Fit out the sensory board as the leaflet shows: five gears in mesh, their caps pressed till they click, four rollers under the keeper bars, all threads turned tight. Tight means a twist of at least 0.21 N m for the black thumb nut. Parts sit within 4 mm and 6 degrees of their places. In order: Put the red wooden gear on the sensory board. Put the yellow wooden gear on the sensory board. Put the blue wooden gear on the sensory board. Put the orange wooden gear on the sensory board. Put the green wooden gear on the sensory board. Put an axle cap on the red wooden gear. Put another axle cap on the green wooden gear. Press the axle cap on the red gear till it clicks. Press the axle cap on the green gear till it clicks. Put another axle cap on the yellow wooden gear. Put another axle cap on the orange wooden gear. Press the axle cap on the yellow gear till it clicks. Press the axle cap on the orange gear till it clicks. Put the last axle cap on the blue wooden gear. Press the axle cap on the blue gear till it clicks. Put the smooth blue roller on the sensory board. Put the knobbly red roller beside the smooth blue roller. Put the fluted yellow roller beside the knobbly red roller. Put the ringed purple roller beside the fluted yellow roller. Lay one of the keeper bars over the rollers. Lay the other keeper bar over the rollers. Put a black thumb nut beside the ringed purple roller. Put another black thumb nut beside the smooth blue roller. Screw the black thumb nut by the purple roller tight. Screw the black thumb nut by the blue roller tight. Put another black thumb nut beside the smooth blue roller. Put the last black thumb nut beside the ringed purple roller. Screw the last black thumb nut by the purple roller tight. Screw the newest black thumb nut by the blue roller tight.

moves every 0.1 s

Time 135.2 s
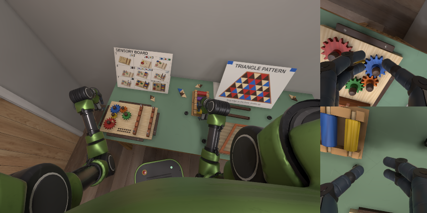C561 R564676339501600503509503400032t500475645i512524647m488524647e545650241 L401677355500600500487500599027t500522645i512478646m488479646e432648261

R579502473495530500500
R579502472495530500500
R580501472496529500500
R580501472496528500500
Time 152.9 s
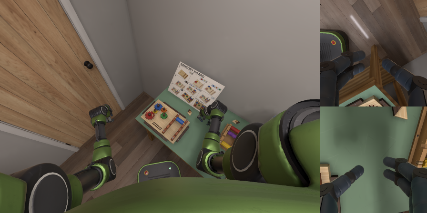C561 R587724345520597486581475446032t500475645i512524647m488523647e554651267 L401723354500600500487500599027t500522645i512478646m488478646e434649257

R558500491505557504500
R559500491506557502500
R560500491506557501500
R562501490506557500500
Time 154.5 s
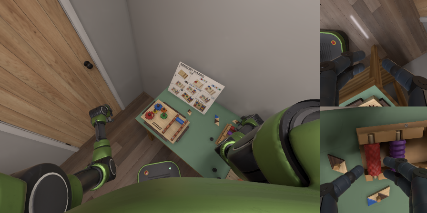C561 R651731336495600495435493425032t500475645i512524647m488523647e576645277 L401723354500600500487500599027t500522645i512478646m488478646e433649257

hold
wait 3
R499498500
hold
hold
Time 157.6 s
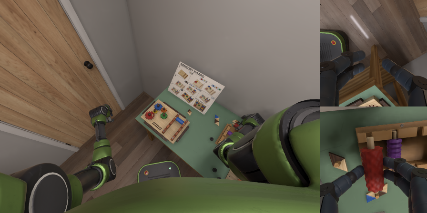C561 R650727336495600495435493425027t500478644i512522646m488522646e575646276 L401723354500600500487500599027t500522645i512478646m488478646e434649257

Ri500488496
hold
hold
R485495500499492500500
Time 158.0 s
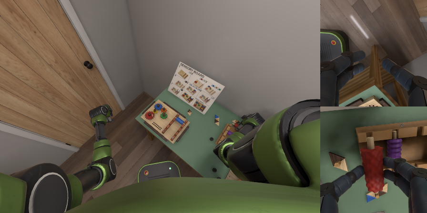C561 R650727336495600495435493424027t500478644i512522646m488522646e574646276 L401723354500600500487500599027t500522645i512478646m488478646e433649257

R469490502498483501500
R447489504496469502500
R433491505495458502500
R425495505493449502500
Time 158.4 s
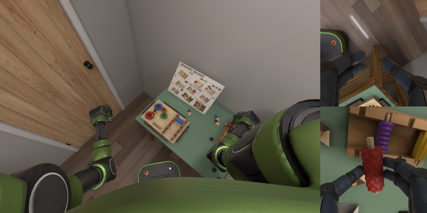C561 R632724338497599488466488407027t500478644i512522646m488522646e567648272 L401723354500600500487500599027t500522645i512478646m488478646e433649257

R425497506493444502500
R429498506492442501500
R432499505492441500500
R435499505492441499500
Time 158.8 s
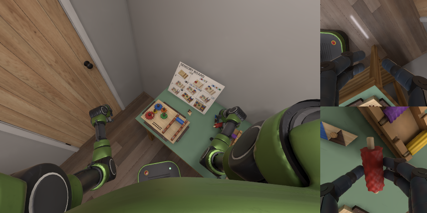C561 R609724340508598480531478408027t500478644i512522646m488522646e558650268 L401723354500600500487500599027t500522645i512478646m488478646e434649257

R436500504493440498500
R437500504493440496500
R438500503494440495500
R438500503496441494500
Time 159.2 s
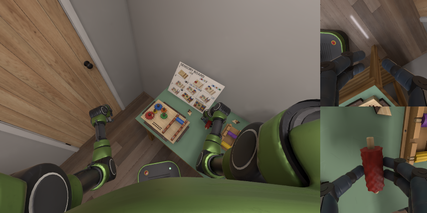C561 R588724341527595485582469451027t500478644i512522646m488522646e553651264 L401723354500600500487500599027t500522645i512478646m488478646e434649257

R437500502497441494500
R435501502498441493500
R434501502499441493500
R430502502500441493500
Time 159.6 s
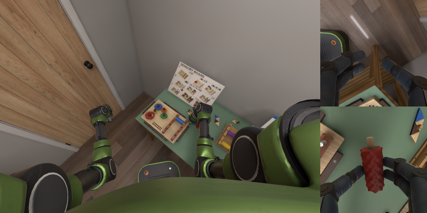C561 R567724343539592507591460514027t500478644i512522646m488522646e550651258 L401723354500600500487500599027t500522645i512478646m488478646e434649257

R427502503502442493500
R425504503503447494500
R426507503503454496500
R437512503502469498500
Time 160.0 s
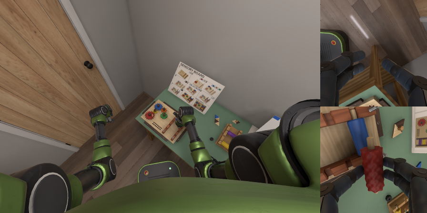C561 R542726345534588532563453561027t500478644i512522646m488522646e550651255 L401723354500600500487500599027t500522645i512478646m488478646e434649257

R451516502502482499500
R471513502501493500500
hold
R497502500
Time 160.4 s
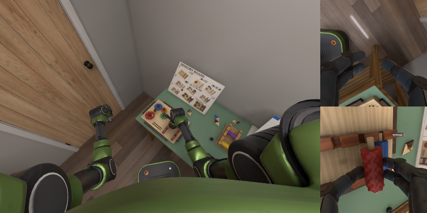C561 R532730346532588536556452567027t500478644i512522646m488522646e550651257 L401723354500600500487500599027t500522645i512478646m488478646e434649257

hold
hold
hold
hold
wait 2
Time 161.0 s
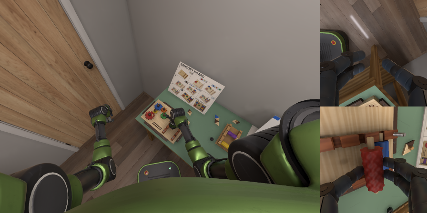C561 R532730346531588536557452567027t500478644i512522646m488522646e550651257 L401723354500600500487500599027t500522645i512478646m488478646e434649257

hold
R501506500
R501512500499500499500
R501517500
R501517500
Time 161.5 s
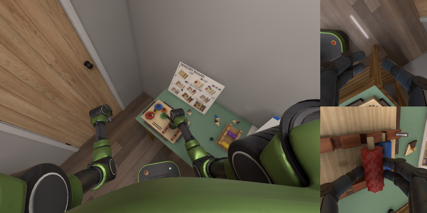C561 R532733346532588535556452568027t500478644i512522646m488522646e549651259 L401723354500600500487500599027t500522645i512478646m488478646e434649257

R501514500
R500510499
R500510499
R500511498500500500500
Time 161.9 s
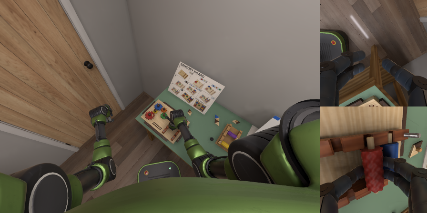C561 R532738346532588535556452568027t500478644i512522646m488522646e549651260 L401723354500600500487500599027t500522645i512478646m488478646e434649257

R501509498
R500505499
hold
hold
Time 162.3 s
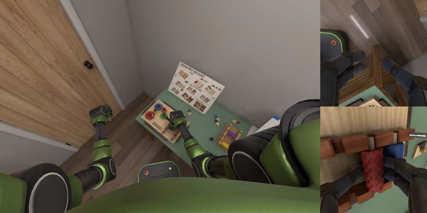C561 R532740346532588535556452568027t500478644i512522646m488522646e548651261 L401723354500600500487500599027t500522645i512478646m488478646e434649257

hold
Rt500510497i500490497m500490497
Rt500503499i500497499m500497499
Rt500499500i500501500m500501500
Rt500498500i500502500m500502500
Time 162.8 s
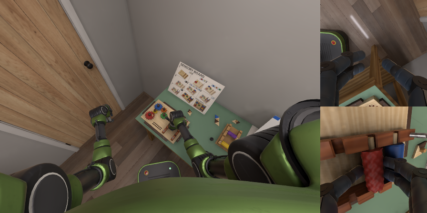C561 R532740346532588535556452568030t500476644i512523646m488523646e548651262 L401723354500600500487500599027t500522645i512478646m488478646e434649257

R500498499
R498487496
R497474492500502500500
R509463486499513501500
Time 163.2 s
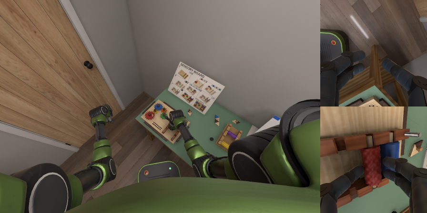C561 R531735344532588535557453567032t500475644i512524646m488524646e549651259 L401723354500600500487500599027t500522645i512478646m488478646e434649257

R526460481498525502500t500498501
R545468478498539504500t500502500i500498499m500498499
R555479477498549505500t500500501i500500501m500500501
R558490477498555506500t500502500i500498500m500498500
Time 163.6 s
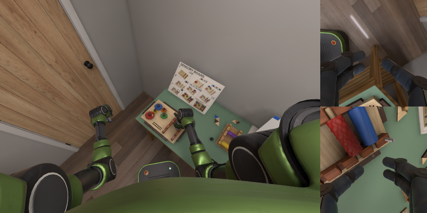C561 R545725338539591516583457536031t500475645i512523647m488523646e551651252 L401723354500600500487500599027t500522645i512478646m488478646e434649257

R556495479499556507500t500500501i500501501m500501501
R553497480500556507500
R551498480501556507500i500501500m500501500
R549498480502556506500
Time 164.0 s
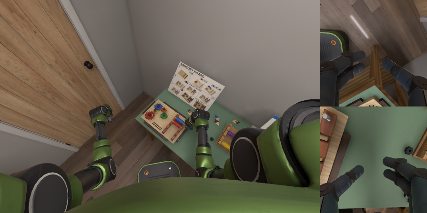C561 R563724330533594491591466476031t500475646i512524647m488524647e548651247 L401723354500600500487500599027t500522645i512478646m488478646e434649257

R548498481504556506500
R548499481505555505500
R548499481506555505500
R548500480506555504500
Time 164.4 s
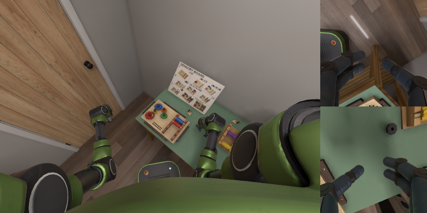C561 R579724324515597480559475423032t500475646i512524647m488524647e544650245 L401723354500600500487500599027t500522645i512478646m488478646e434649257

R548500480507556503500
R550501479507556501500
R552501478508556500500
R555501476508555498500
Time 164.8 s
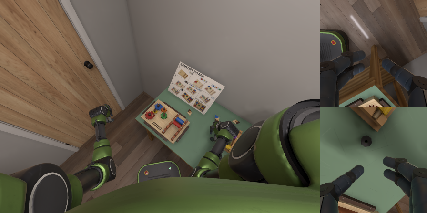C561 R596724317499599483499483401032t500475646i512524647m488524647e540650246 L401723354500600500487500599027t500522645i512478646m488478646e434649257

R557502475507555497500
R561505473506552497500
R562508473505547496500
R554513477504533496500
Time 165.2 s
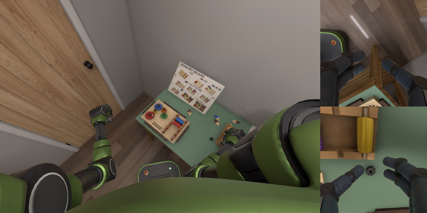C561 R615726309494600493443491418032t500475646i512524647m488524647e539650250 L401723354500600500487500599027t500522645i512478646m488478646e434649257

R542517482502519497500
R525514489
hold
hold
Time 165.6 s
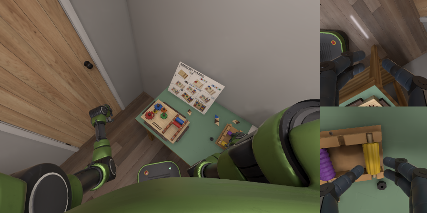C561 R624731305495600495435493425032t500475646i512524647m488524647e543651253 L401723354500600500487500599027t500522645i512478646m488478646e433649257

hold
hold
hold
R500511499
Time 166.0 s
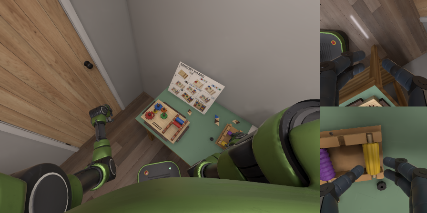C561 R624731305495600495435493425032t500475646i512524647m488524647e543651254 L401723354500600500487500599027t500522645i512478646m488478646e434649257

R500521498499500499500
R500528498
R500526499
R500520499
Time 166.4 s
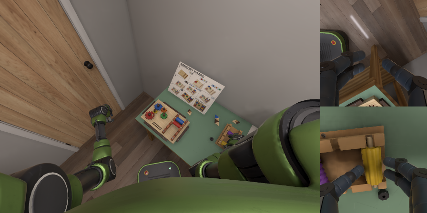C561 R624739305496600494435493425032t500475646i512524647m488524647e545651255 L401723354500600500487500599027t500522645i512478646m488478646e434649257

R500514499
R500508499
hold
hold
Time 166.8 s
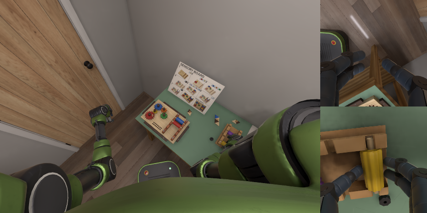C561 R624742305496600494435493425032t500475646i512524647m488524647e546651255 L401723354500600500487500599027t500522645i512478646m488478646e434649257

Rt500501500i500497500m500497500
Rt500506498i500496499m500496499
Rt500511496i500492498m500492498
Rt500517494i500489496m500489496
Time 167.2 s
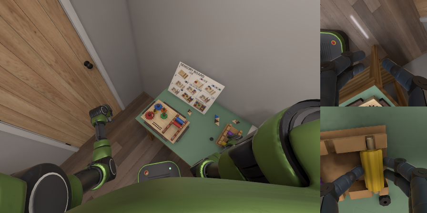C561 R624742305496600494435493425028t500477645i512522647m488522646e546651255 L401723354500600500487500599027t500522645i512478646m488478646e434649257

R500498499t500515495
R499494499
R499488499i500489497m500489497
R499478499
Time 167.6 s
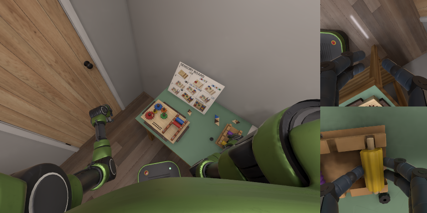C561 R624740305496600494435493425027t500477645i512522646m488522646e545651255 L401723354500600500487500599027t500522645i512478646m488478646e434649257

R500470499
R500465499
R500466499
R500475499
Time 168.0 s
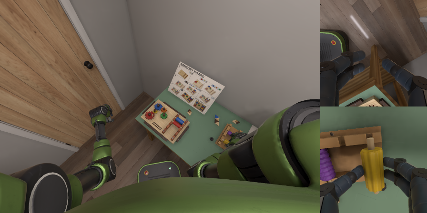C561 R624729305496600494435493425027t500478645i512522646m488522646e542651253 L401723354500600500487500599027t500522645i512478646m488478646e434649257

hold
hold
R500499499
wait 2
R486500504500492501500
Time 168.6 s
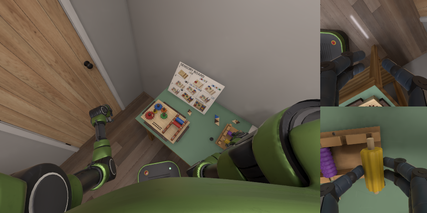C561 R624727305496600494435493425027t500478645i512522646m488522646e542651253 L401723354500600500487500599027t500522645i512478646m488478646e434649257

R471500509498482502500
R452500515496468503500
R443499519495456503500
R438499520494448503500
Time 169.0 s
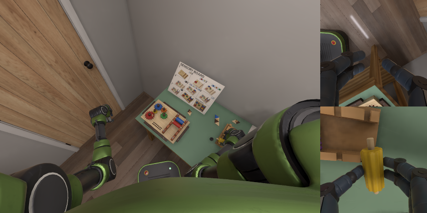C561 R611727309496599489460488409027t500478645i512522646m488522646e539650249 L401723354500600500487500599027t500522645i512478646m488478646e434649257

R440499520493444502500
R443499519493443501500
R446500518493442500500
R448500517493442499500t500513496
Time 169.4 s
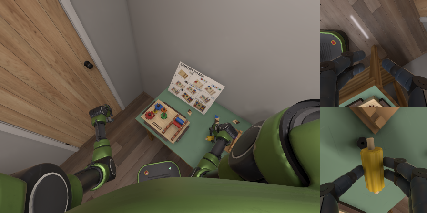C561 R592727316506598480524479405027t500478645i512522646m488522646e539650245 L401723354500600500487500599027t500522645i512478646m488478646e434649257

R449500516493442498500
R449499515494442496500
R450499515495442496500
R450499515496442495500
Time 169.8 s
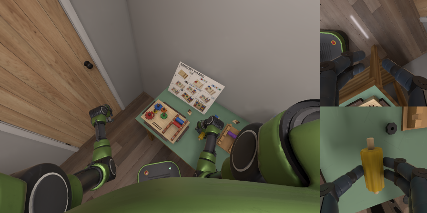C561 R575727321524595483577470443027t500478645i512522646m488522646e544650242 L401723354500600500487500599027t500522645i512478646m488478646e434649257

R450500515497443494500
R448500515499443494500
R447500515500442493500
R444500515501442493500
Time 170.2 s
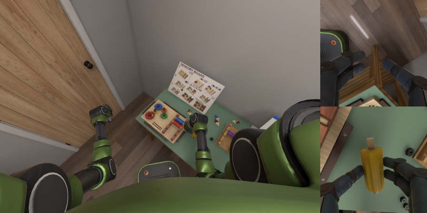C561 R558727327538592502592462503027t500478645i512522646m488522646e549650242 L401723354500600500487500599027t500522645i512478646m488478646e434649257

R441501517502443493500
R437502518503446494500
R435503519503451495500
R442505517503464497500
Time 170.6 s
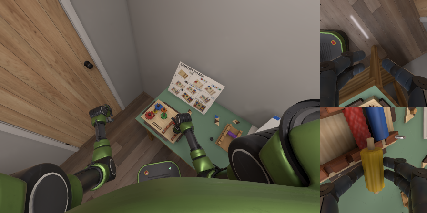C561 R537728334536589529569454556027t500478645i512522646m488522646e553651247 L401723354500600500487500599027t500522645i512478646m488478646e434649257

R453507514501479499500
R471505509
R486502504500497501500
hold
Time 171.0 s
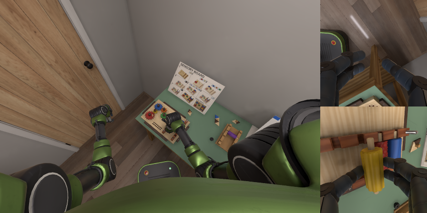C561 R525730338531588536557452567027t500478645i512522646m488522646e552651253 L401723354500600500487500599027t500522645i512478646m488478646e434649257

hold
hold
hold
R501506500498501498500
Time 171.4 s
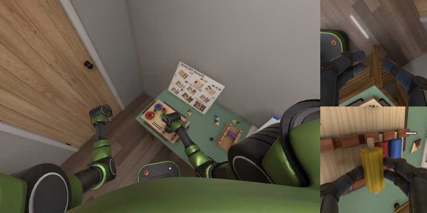C561 R524730338531588536557452567027t500478645i512522646m488522646e552651253 L401723354500600500487500599027t500522645i512478646m488478646e434649257

R501512500497502496500
R501517500497502496500
R500517500
R500514499
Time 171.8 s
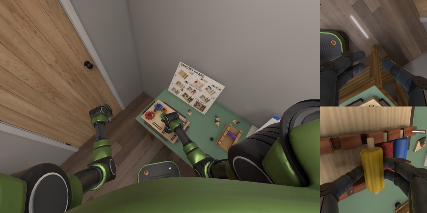C561 R525734338535588533556452567027t500478645i512522646m488522646e550651256 L401723354500600500487500599027t500522645i512478646m488478646e434649257

R500511499
R501511498t500512496
R501512499
R501509499
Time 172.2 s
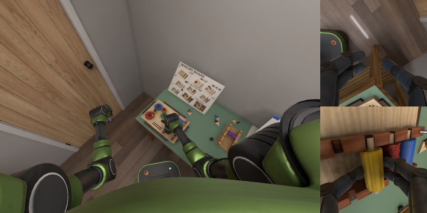C561 R525739338535588533556452567027t500477645i512522646m488522646e549651258 L401723354500600500487500599027t500522645i512478646m488478646e434649257

hold
hold
R500500499
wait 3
Rt500509498i500492497m500492497
